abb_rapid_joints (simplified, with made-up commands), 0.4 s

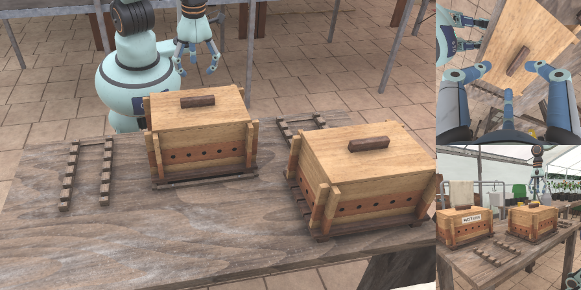R joints -9 0 113 0 63 26, 359 58 309, -6 1 -100, 96 -29 -6, 66, tips 0 -41 147, 35 20 146, -35 21 146. Torso joints 272. Base. Camera 1187 -293 775, -68 35 -64, 46 89 -1
MoveAbsJ [-8.8,-0.3,112.9,-0.3,62.7,25.5], v10, fine, tool0;
g_MoveTo 65.8;
Set_thumb [0.0,-41.3,146.7];
Set_index [35.0,20.2,146.4];
Set_middle [-35.3,20.7,146.4];
Set_torso [272.2];
Set_base [0.0,0.0,0.0];

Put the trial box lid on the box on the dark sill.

Stop;
